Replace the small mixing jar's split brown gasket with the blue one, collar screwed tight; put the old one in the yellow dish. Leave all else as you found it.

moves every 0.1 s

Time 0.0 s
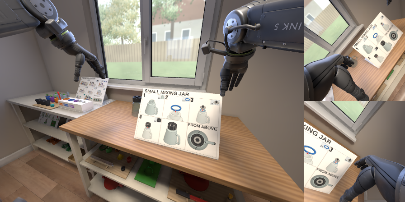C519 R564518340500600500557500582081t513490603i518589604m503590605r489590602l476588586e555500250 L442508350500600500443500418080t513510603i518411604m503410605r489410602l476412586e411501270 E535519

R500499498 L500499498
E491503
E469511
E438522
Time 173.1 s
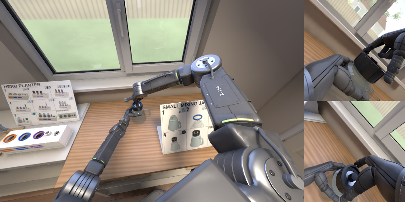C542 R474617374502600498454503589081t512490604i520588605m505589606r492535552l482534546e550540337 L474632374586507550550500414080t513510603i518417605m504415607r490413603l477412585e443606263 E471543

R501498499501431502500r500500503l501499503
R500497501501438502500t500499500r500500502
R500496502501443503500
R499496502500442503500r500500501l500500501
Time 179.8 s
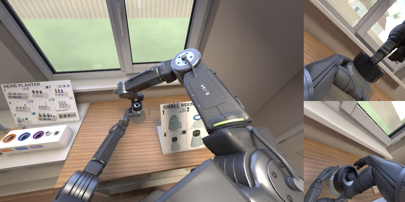C542 R475613374499600499542501591078t514495605i519586605m503584606r492535547l482534543e532534335 L474632374586507550550500413080t513516601i518408603m503407603r490406600l477406582e442607262 E471543

R512450479m502506499r500499504e512456488 L470499481t500513491i499483486m500483489r500484489l497489489e468509482
R515456473t499498499m501501499l500500502e514456485 L461499476t499511490i500485488m500488491r500490493e463511476
R515466473i500501500r500500502l500500501e513464486 L462499476t499507493i500490493r500493494e469510476
R513476477l500500501 L468499480l499498497e478507481
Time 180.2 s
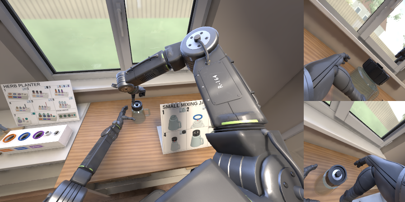C542 R479598367498600500542501591081t513490603i520588605m505590605r492534552l482533547e536520331 L463632368586507550551500414080t512530590i518391590m503390591r490391590l474396571e432610255 E471543

R509485484r500500502l500500501 L480498487t501501499i500499500
Rr500500502l500500501 L490499493t501500500
Rl500500501
Rr500500502l500500501
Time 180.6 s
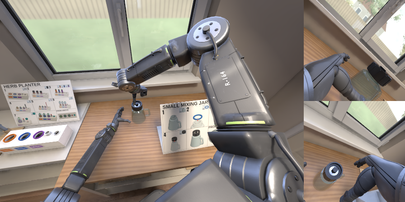C542 R481595364499600499542501591081t513490603i520588605m505590605r492534554l481533548e538516329 L458632365586507550550500414080t513531589i517389589m503389591r490389587l475397572e428611251 E471543

Rl501500501
hold
Rl500500501
Rl500500501
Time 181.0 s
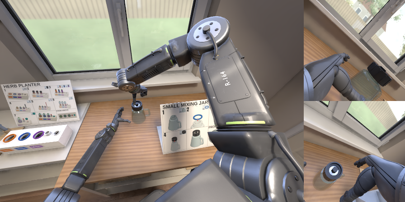C542 R481595364499600499542501591081t513490603i520588605m505590605r492534555l482533549e538516329 L458632365586507550550500414080t513531589i517389589m503389591r490389587l475397572e428611251 E471543

hold
hold
hold
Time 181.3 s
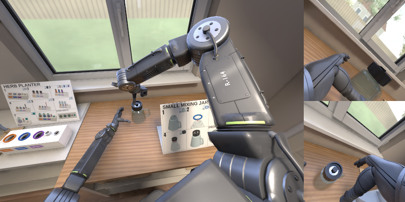C542 R481595364499600499542501591081t513490603i520588605m505590605r492534556l482533550e538516329 L458632365586507550550500414080t513531589i517389589m503389591r490389587l475397572e428611251 E471543

hold
hold
hold
hold
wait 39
done
